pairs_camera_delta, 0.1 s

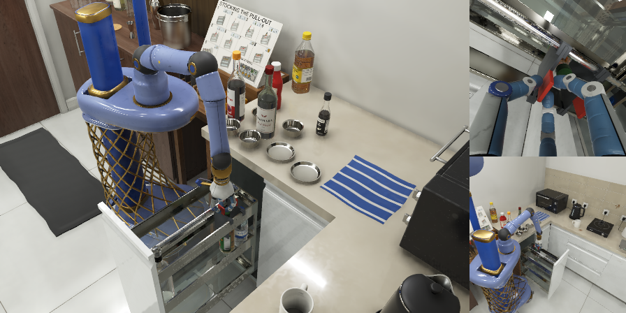R -49 202 1607, 0 76 65, 71 -45 54, 17, tips 0 -17 146, 14 8 146, -14 9 146. Base. Camera 1480, 1 -76 -65

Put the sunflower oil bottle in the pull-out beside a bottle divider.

position x=+0 y=-6 z=-5 grip=+1 thumb thumb_x=+0 thumb_y=+0 thumb_z=-1 index index_x=+0 index_y=+0 index_z=+0 middle middle_x=-1 middle_y=+0 middle_z=+0 | base forward=+0 left=+0 turn_left=+0.0
